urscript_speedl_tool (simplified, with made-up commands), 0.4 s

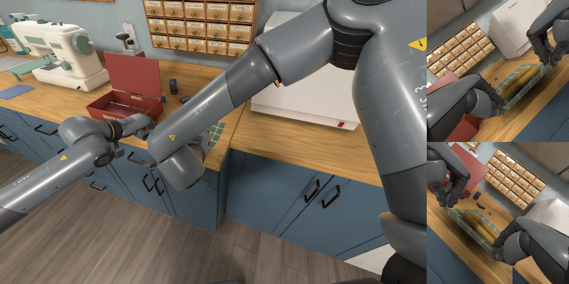R -52 411 381, 7 91 41, 13 -42 90, 0, tips 16 38 124, 24 50 125, 6 48 125, -13 47 121. L -211 411 440, 21 92 34, -49 40 -77, 0, tips 15 -41 125, 24 -52 125, 6 -50 126, -13 -48 121. Base. Head -8 45. Camera 1333, 0 71 71, 100 0 0

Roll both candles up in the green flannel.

right: speedl(in_tool([-0.002, 0.006, -0.005, 0.09, 0.01, -0.02]), a=5)
right: rq_move(255)
right: set_thumb([0.000, 0.000, 0.000])
right: set_index([0.000, 0.000, 0.000])
right: set_middle([0.000, 0.000, 0.000])
right: set_ring([0.000, 0.000, 0.000])
left: speedl(in_tool([-0.001, -0.006, -0.005, -0.04, 0.00, -0.01]), a=5)
left: rq_move(255)
left: set_thumb([0.000, 0.000, 0.000])
left: set_index([0.000, 0.000, 0.000])
left: set_middle([0.000, 0.000, 0.000])
left: set_ring([0.000, 0.000, 0.000])
set_base([0.000, 0.000, 0.000])
set_head([0.00, 0.00])
